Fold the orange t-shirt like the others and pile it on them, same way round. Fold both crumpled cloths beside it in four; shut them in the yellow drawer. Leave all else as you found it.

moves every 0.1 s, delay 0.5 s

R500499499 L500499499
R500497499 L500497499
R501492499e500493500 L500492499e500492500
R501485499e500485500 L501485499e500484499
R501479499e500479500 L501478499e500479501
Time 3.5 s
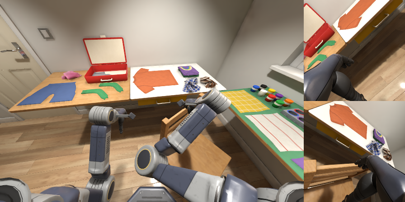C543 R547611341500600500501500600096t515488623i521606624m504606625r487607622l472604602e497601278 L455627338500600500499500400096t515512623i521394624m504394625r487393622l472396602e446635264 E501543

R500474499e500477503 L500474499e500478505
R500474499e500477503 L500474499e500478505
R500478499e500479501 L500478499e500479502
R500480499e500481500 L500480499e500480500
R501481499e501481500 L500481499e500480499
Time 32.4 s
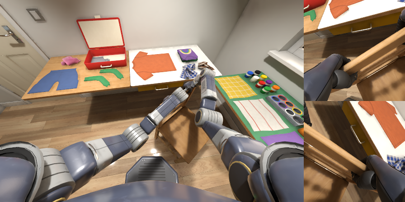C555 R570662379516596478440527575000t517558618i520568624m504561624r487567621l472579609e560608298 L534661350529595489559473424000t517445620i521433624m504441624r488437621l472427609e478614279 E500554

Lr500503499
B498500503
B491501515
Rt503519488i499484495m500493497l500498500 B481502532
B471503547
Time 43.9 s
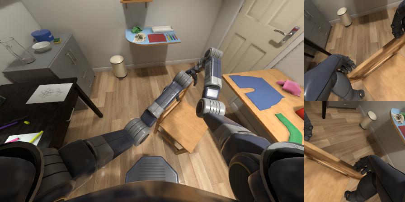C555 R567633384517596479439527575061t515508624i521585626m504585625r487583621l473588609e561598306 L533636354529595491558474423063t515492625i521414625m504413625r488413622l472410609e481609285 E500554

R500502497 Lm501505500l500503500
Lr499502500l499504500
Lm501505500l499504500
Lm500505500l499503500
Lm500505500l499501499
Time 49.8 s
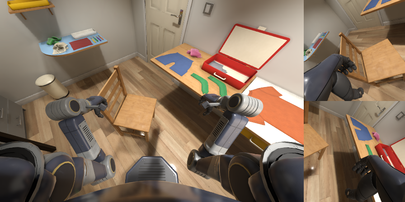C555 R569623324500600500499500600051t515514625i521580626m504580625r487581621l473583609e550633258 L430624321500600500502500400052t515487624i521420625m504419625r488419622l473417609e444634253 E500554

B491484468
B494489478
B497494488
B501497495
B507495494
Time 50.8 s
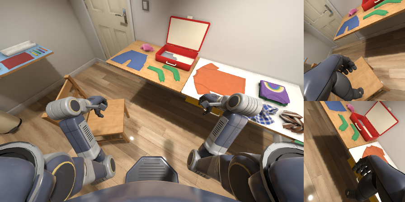C555 R569623324500600500499500600051t515514625i521580626m504580625r487581621l473583609e550633259 L430624321500600500502500400052t515487624i521420625m504419625r488419622l473417609e444634253 E500554

B544463457
B547460454
B549457451
B550455449
B551455449
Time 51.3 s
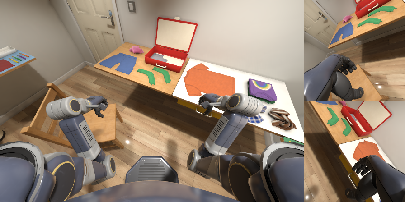C555 R569623324501600500499500600051t515514625i521580626m504580625r487581621l473583609e551633258 L430624321500600500502500400052t515487624i521420625m504419625r488419622l473417609e444634253 E500554

B551456450
B549457451
B546460454
B543463458
B538467462
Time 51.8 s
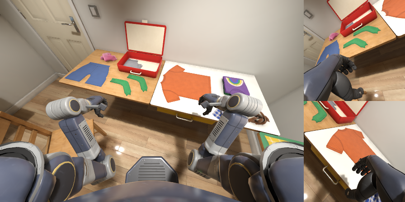C555 R569623324501600500499500600051t515514625i521580626m504580625r487581621l473583609e551633258 L430624321500600500502500400052t515487624i521420625m504419625r488419622l473417609e444634253 E500554

B533472467
B527478473
B520483480
B513489487
B506495494
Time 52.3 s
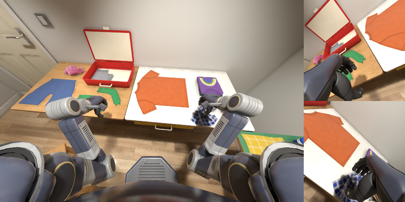C555 R569623323500600500499500600051t515514625i521580626m504580625r487581621l473583609e550633257 L430624321500600500502500400052t515487624i521420625m504419625r488419622l473417609e444634252 E500554

hold
hold
hold
hold
hold
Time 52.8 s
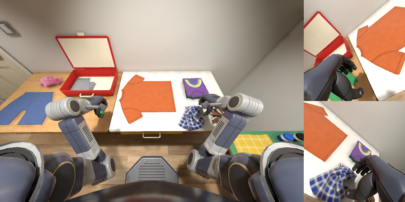C555 R569623323500600500499500600051t515514625i521580626m504580625r487581621l473583609e550633257 L429624320500600500502500400052t515487624i521420625m504419625r488419622l473417609e443634252 E500554

hold
hold
hold
R491509505501500500500t500507500i500493500m500493500r500493500l500494500 L508509499501500500500t500493500i500507500m500506500r500507500l500508500
R482520511502500500500t500502500i500497500m500497500r500494500 L517519499502500500500t500488500i500512500m500512500r500512500l500512500
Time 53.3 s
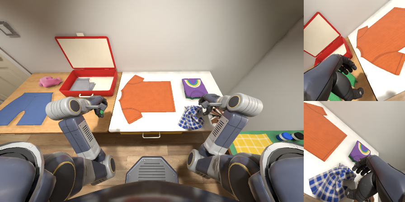C555 R569623324501600500499500600051t515514625i521580626m504580625r487581621l473583609e551633258 L430624321500600500502500400052t515487624i521420625m504419625r488419622l473417609e444634253 E500554

R478524513503500500500t500511498i500494499m500497499r500494500l500494500 L520523499503500500500t500492500i500507500m500508500r500507500l500506500
R478523513503500500500t500502500i500495500m500497500l500498500 L519522499503500500500t500491499i500504499m500502500r500505500l500504500
R479522513503500500500t500504500i500494500m500495500r500495500l500495500 L519522499503501500500t500500501i500502500m500502500r500502500l500503500
R479522513503501500500t500502501i500495500r500495500 L520522500503501500500t500498500m500503500l500503500
R479523513504501500500t500503500m500495500l500496500 L519522500503500500500t501490498i500507499m500504499
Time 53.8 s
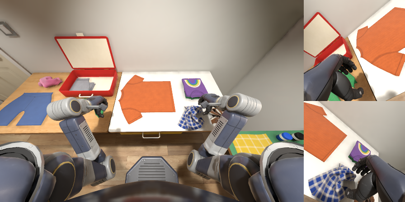C555 R567624325501600500499500600049t515515625i521579626m504579625r487580621l473581609e550633256 L431625321500600501502501400050t515486624i521421625m504420625r488421622l473418609e445634250 E500554

R478523513504500500500t500504499i500496499m500499500r500498500 L520522499503500500500t500499500i500501500m500502500
R479523513503500501500t501517496i500490498m500495499 L520522499503500500500t500493498i500504499
R479523513503500501500t500504500i500498500m500499500 L519522499503500500500t499505501i500497501
R479523513503500500500t501511498i500495499m500496499 L519523499503501500500
R479522513503500500500t499492502i500505501m500500501 L519523499503501500500
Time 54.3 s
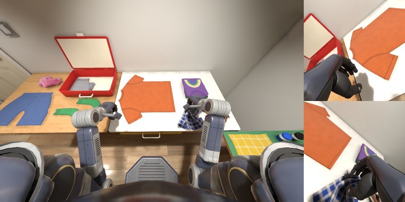C555 R556637333501600505500495600034t515522624i521570626m504572625r487571621l473573609e549634244 L442638322500600505501505400031t515476625i521431625m504430625r488430622l473429609e446633231 E500554

R479522513503500500500i500504501 L520522500503500500500
R480521512503500500500 L518520500503500500500
R488512507 L511512499
R496503502 L504504499
hold
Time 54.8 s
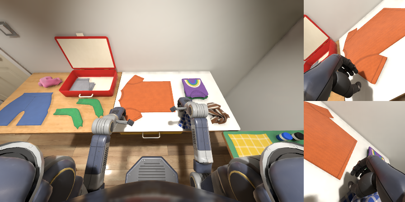C555 R544650341500599510500490599019t516532623i521564625m504568625r487569621l473572609e550634239 L453651322500599510500510401026t515473624i521433625m504432625r488431622l473429609e444630218 E500554

L500499499
hold
hold
hold
R501499499 L499499500
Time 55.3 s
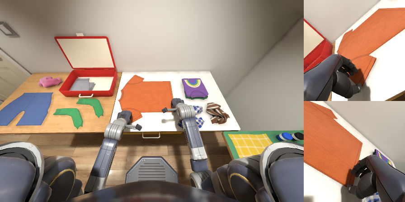C555 R536659346500599514500486599027t515526624i521568626m504568626r487569621l473572609e550634240 L460659322500599514500514401028t515475624i521432626m504432625r488431622l473429609e442628214 E500554

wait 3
R501505499 L499506499
R502511498 L499511498
R502512497 L499511498
R501509498 L499509498
R501507499 L499507499
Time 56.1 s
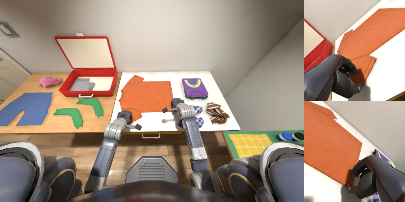C555 R536659346500599514500486599027t515526624i521568626m504568626r487569621l473572609e550634240 L460659322500599514500514401028t515475624i521432626m504432625r488431622l473429609e442628215 E500554

R500505499 L500505499
R500503499 L500503499
R500504499 L500503499
hold
L500503500
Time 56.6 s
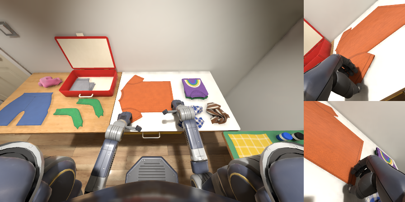C555 R537663346500599514500486599027t515526624i521568626m504568626r487569621l473572609e551634238 L459663322500599514500514401028t515475624i521432626m504432625r488431622l473429609e442628213 E500554

Rt500498501 Lt501501501
hold
Rt500503501i500495500m500495500r500496500l500496500 Lt501497501i500505500m500504501r500504500l500504500
R500504501t500505500i500494500m500494500r500495500l500495500 L501503501499500500500t500495500i500506500m500504500r500505500l500505500
R500503502499500500500t500506500i500494500m500494500r500495500 L501503502t500495500i500506500m500505500r500505500
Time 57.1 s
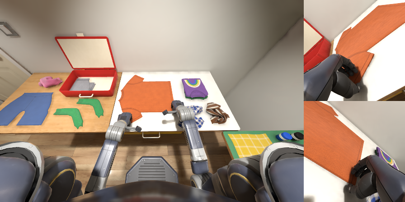C555 R537664346500599514500486599027t515526624i521568626m504568626r487569621l473572609e551634238 L459664322500599514500514401027t515474624i521432626m504432625r488431622l473429609e442628214 E500554

R500504503498500500500t500507500i500494500m500494500r500495500l500495500 L500503504498500500500t500494500i500506500m500506500r500505500l500505500
R500503503498500500500t500506500i500494500m500494500r500495500l500495500 L500502504t501494500i500506500r500505500l500505500
R500502503498500500500t500506500i500494500m500494500r500495500l500495500 L500502504499500500500t501494500i500506500m500505500r500505500
R500502503498500500500t500507499i500493499m500494499r500495500l500495500 L500502503498500500500t500494500i500507500m500506500r500505500l500504500
R500502503t500507499i500493499m500494499r500495500l500495500 L500501503t500494500i500507500m500506500r500505500l500504500
R500501503498500500500t500506500i500494500m500494500r500495500l500495500 L500501503498500500500t500493499i500507499m500506499r500505500l500504500
R500500503t500505500i500495500m500495500r500495500l500495500 L500500502498500500500t500493499i500508498m500506499r500506500l500504500
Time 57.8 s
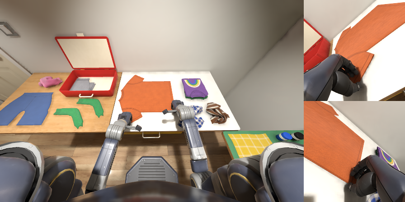C555 R537664347500599512500488599016t515530625i521561626m504561626r487563621l473566609e550634240 L459664323500599512500512401018t514471625i521438626m504437625r488436622l473434609e443629216 E500554

R500500502498500500500t500507500i500494499m500494500r500495500l500495500 L500500502t500493499m500506499r500506500l500504500
Rt500510498r500495500l500495500 L500500501499500500500t500494500m500505500r500506500l500504500
Rt501513496i499493498m500497498r500494500l500494500 Lt500492499m500505500r500505500l500505500
R500501499t503528489i498486494m501493496 Lt501489497i499506498m500503499l500507500
Rt505540479i497478489m501489493 Lt503474489i498512494m500507496
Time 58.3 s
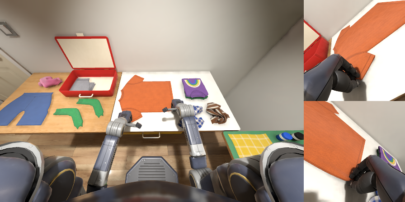C555 R537664348500600509500491600001t515537625i521553626m504553626r487556622l473558609e550634243 L459665324500600509500509400001t515463625i521448626m504446626r488444622l473441609e443630219 E500554

Rt506543477i498477489m501488494 Lt505462480i497519490m501511493l500503500
Rm502489494 Lt506461478i497520489m501512493
Rt507533481
hold
Lt507465480i497521489
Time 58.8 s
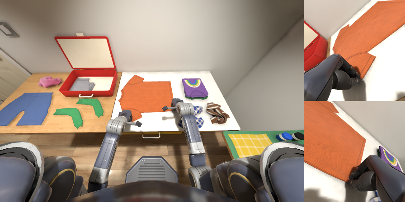C555 R537664349500600507500493600000t514537626i521550625m504550626r487548622l473550610e549634244 L459664325500600507500507400000t515460626i522452625m504450627r488452622l473448609e443631221 E500554

Ri497479489
R500499500 L500499500
R500497501499500500500m502492496 L500495501
R500494502 L500490503
R500492502498500500500 L500488505
R500492502498500500500 L500487505
R500492502498500500500m501491495 L500487504
R500492502498500500500 L500487504
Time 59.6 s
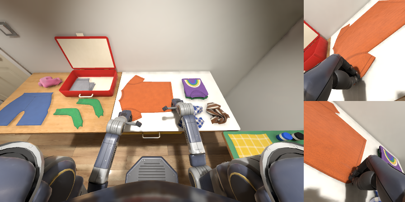C555 R537665349500600507500493600000t513549623i522548625m503546624r487547622l473549609e549634244 L459664325500600507500507400000t513454624i521452625m504449626r488453622l473451609e443631221 E500554

R500492502498500500500 L500488504
R500493502498500500500 L500489504
R500496501t501495502i499502500m500504501r500504500l500504500 L500493502
L500497500
Rt502497501i499499500
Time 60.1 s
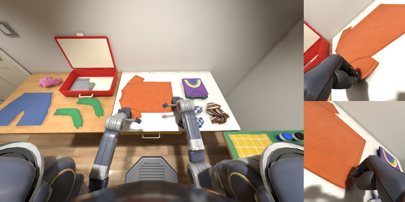C555 R537661350500600503500497600000t514549623i522549625m504546624r487547622l473549609e549634249 L459658327500600507500507400000t512452623i521453625m504449626r488453622l473451609e443632225 E500554

Rt502512495i498489496m500499499
Rt503510495i499490496m500499499
Rt502503498i499494497m500501500
Rt501497500i500497499m499502501
Rt501498500
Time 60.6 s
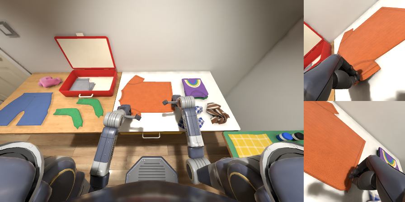C555 R537658351500600501500499600000t514547623i522553626m504548624r487549622l473552609e548634252 L459654329500600507500507400000t512452623i521453625m504449626r488453622l473451609e443633228 E500554

hold
Rm500502501
Rm500502501
hold
R499500499t500497500i500499500m499504502r500502500l499501500
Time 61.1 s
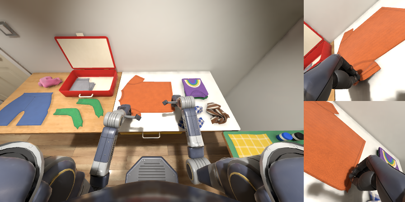C555 R537658351500600501500499600000t514547622i522553626m504548624r487551622l473553609e548634252 L459654329500600507500507400000t512452623i521453625m504449626r488453622l473451609e443633228 E500554

R499501498t500488501i501508501m499511502r500509500l498509501
R498502497t500478501i501517501m499518502r500516500l498515500
Rt500478501i500518501m499519501r500518500l500517500
R498501498i499514500m501513500r500512500l501512499
R498501498i499507498r500506500
R498501497i499501498m501502499
R499501497t500500501
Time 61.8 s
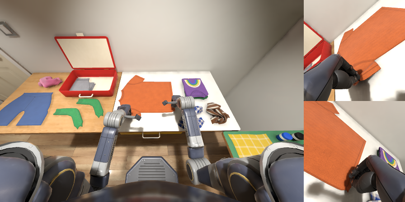C555 R537659350500600501500499600000t514540623i523555627m502555626r487556622l472558610e548634252 L459654329500600507500507400000t512452623i521453625m504449626r488453622l473451609e443633228 E500554

R499501498
R498502498
Rt501501501i499499500m501499500
Rt501501500
hold
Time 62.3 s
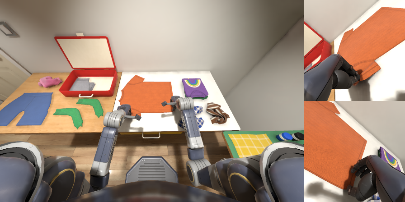C555 R536660350500600501500499600035t514522623i522572626m503571626r487571622l472573609e549634251 L459654329500600507500507400000t512452623i521453625m504449626r488453622l473451609e443633228 E500554

hold
R500503499
R500507499
R500508499
R500506499
R500504499
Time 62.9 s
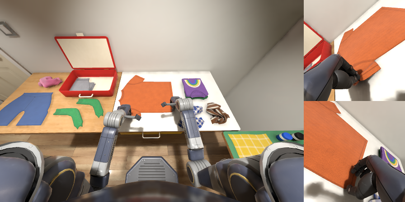C555 R535661349500600501500499600032t515523624i521570626m504570625r487571622l472573609e549634250 L459654329500600507500507400000t512452623i521453625m504449626r488453622l473451609e443633228 E500554

R500504499
hold
R500502499
Ri500500499m500501500
hold
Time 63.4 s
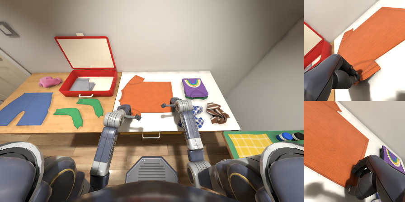C555 R535664349500600501500499600032t515523624i521570626m504570625r487571622l472573609e549634249 L459654329500600507500507400000t512452623i521453625m504449626r488453622l473451609e443633228 E500554

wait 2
Rt500504500i500498500m500497500r500496500l500496500
R500501500t500505500i500497500m500496500r500495500l500495500
R500501500499500500500r500495500l500495500
R500501500t500504500i500497500m500496500r500495500l500495500
Rt500504500i500497500m500496500r500495500l500495500
Rt500504500m500496500r500495500l500495500
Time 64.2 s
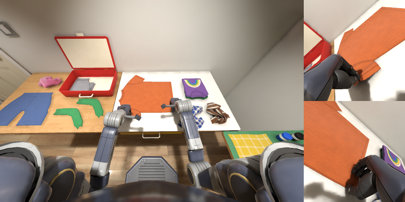C555 R535665349500600501500499600032t515523624i521570625m504570625r487571622l472573609e549634249 L459654329500600507500507400000t512452623i521453625m504449626r488453622l473451609e443633228 E500554

R500501500t500504500i500497500m500496500r500495500l500495500
Rt500504500m500496500r500495500l500495500
R501501500t500504500i500497501m500496501r500494500l500495500
Rt500504500m500496501r500494500l500495500
Rt499504500i500497500m500495500r500494500l500495500
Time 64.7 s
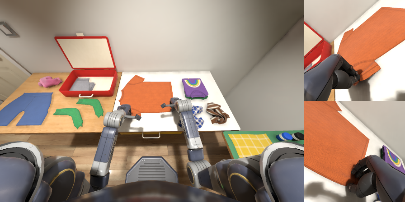C555 R535665350500600501500499600021t515529624i521566625m504565625r487563622l472565609e549634249 L459654329500600507500507400000t512452623i521453625m504449626r488453622l473451609e443633228 E500554

Rt499505500i500495500m500494500r500494500l500495500
R500502499t500505500i500495500m500494500r500494500l500495500
Rt500505500i500495500m500494500r500495500l500495500
R500502498t500506500i500494500m500494500l500496500
Rt500508499i500494500m500494499
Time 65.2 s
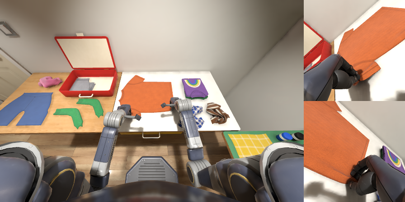C555 R535665351500600501500499600011t516535624i521562625m504559626r487555622l472558609e549634250 L459654329500600507500507400000t512452623i521453625m504449626r488453622l473451609e443633228 E500554

Ri500494500m500499499
Rt500504499i500492499
Rt500506498i500495498m500496498
Rt502520493i499490496m501492497
Rt504534484i498483492m501489495
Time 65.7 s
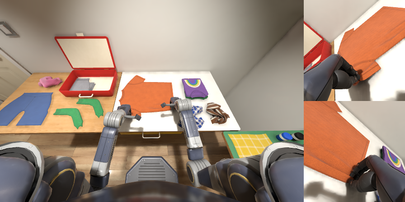C555 R535664351500600501500499600002t515538626i521556626m504553626r487547622l472550609e549634250 L459654329500600507500507400000t512452623i521453625m504449626r488453622l473451609e443633228 E500554

Rt506542477i498478489m501487493
R500501498
R500498499
R501495501
R501492502
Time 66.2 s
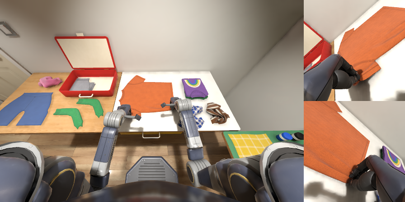C555 R535665351500600501500499600000t515539626i521553626m504553626r487547622l472549609e549634250 L459654329500600507500507400000t512452623i521453625m504449626r488453622l473451609e443633228 E500554

R500491502
R500491502
R500492501
hold
hold
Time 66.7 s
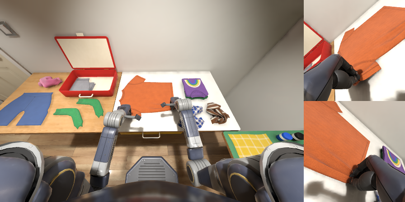C555 R535664351500600500500500600000t515542625i521554626m502551625r487547622l472549609e549634251 L459654329500600507500507400000t512452623i521453625m504449626r488453622l473451609e443633228 E500554

hold
Rt505538479
hold
hold
hold
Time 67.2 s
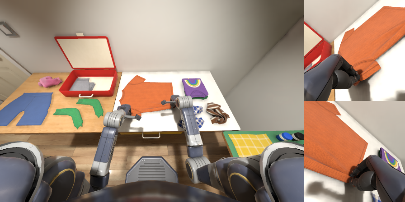C555 R535660352500600500500500600000t515542625i521554626m502551625r487547622l472549609e548634253 L459654329500600507500507400000t512452623i521453625m504449626r488453622l473451609e443633228 E500554

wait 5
R500497501498500500500 L500491507499500500500
R500494503495500500500 L500482515498500500500
R500493505494500500500 L500480518497500500500
R500494505494500500500 L500482518497500500500
R500495504494500500500 L500485518497500501500
R500495504494500500500 L500487518497500500500
R500495505494500500500 L501489519497500500500
R500496505494500500500 L500490520498500500500
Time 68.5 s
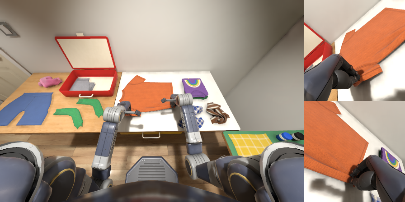C555 R535659353500600497500503600000t515543625i521555626m502551625r487547622l472549609e548633256 L459650333500600505500505400000t512452623i521453625m504449626r488453622l473451609e444634235 E500554

R500497505494500500500 L500491520498500500500
R500497505495500500500 L500492520498500500500
R500497505495500500500 L500493521498500500500
R500497505495500500500 L500494521498500500500
R501498506494500500500 L500495521
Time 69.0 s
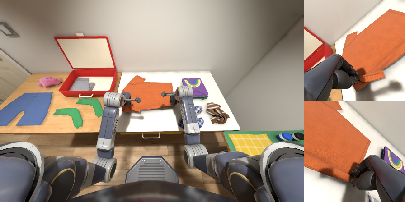C555 R535656355500599485500515599000t515543625i521555627m502551625r487547622l472549609e546631266 L459643343500600499500499400000t512452623i521453625m504449626r488453622l473451609e445634253 E500554

R501498506494500500500 L500497521498500500500
R500499505495500499500 L501500521498500500500
R500500505495500499500 L501502522498500500500
R500501505494500500500 L501504522498500500500
R501501506494500500500 L501506522498500500500
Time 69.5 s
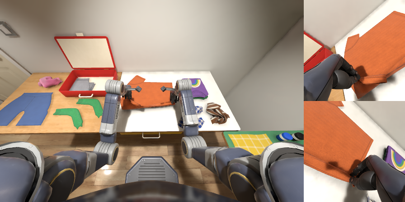C555 R535655358500596473500527596000t515544624i521556627m502551625r487547622l472549609e545627274 L459639356500600494500494400000t512452623i521453625m504449626r488453622l473451609e445630268 E500554

R501502506495500500500 L501509522498500500500
R501502505495500500500 L500510522497500500500
R500502505495500500500 L500510522497500500500
R500502506495500500500 L501511521498500500500
R500503505494500500500 L501512520499500500500
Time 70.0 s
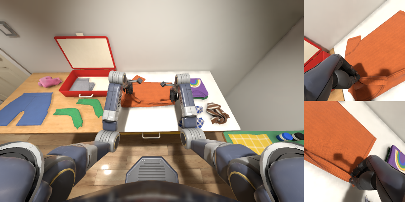C555 R535655361500593462500538593000t515544624i521556627m502551625r487547622l472549609e545623282 L460640368500599490500490401000t512452623i521453625m504449626r488453622l473451609e446625280 E500554

R501504505494500500500 L501514520499499500500
R501505505494500500500 L501517520498499500500
R501505504494501500500 L501519520498500500500
R501506504495501500500 L501521519499500500500
R500506504495500500500 L501520517499500500500
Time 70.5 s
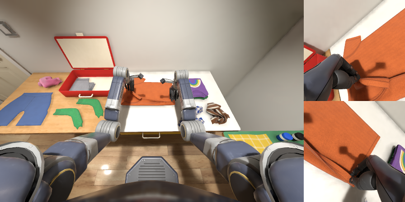C555 R535657364500588453500547588000t516544624i521556627m502551625r487547622l472549609e544618289 L460646380500599484500484401000t512452623i521453625m504449626r488453622l473451609e447618289 E500554

R500504501 L500512509
L500503502
hold
hold
R500499499
